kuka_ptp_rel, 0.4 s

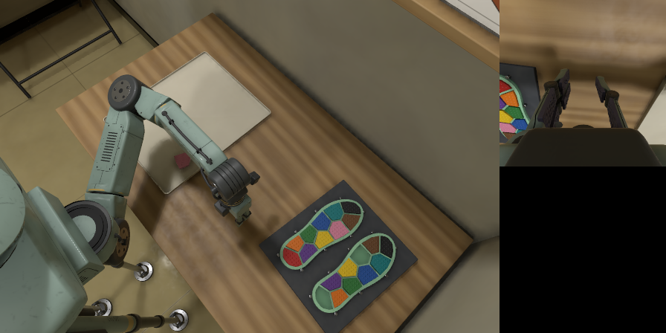R joints -45 101 69 132 -112 -97 86, 529 -133 65, 1 -1 -100, -5 100 -1, 45. Torso joints 567. Base. Camera 390 -355 962, 27 30 -91, 75 -66 0

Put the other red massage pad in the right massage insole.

PTP_REL {A1 -23.58, A2 -0.75, A3 -3.44, A4 6.56, A5 -2.94, A6 -0.15, A7 2.85}
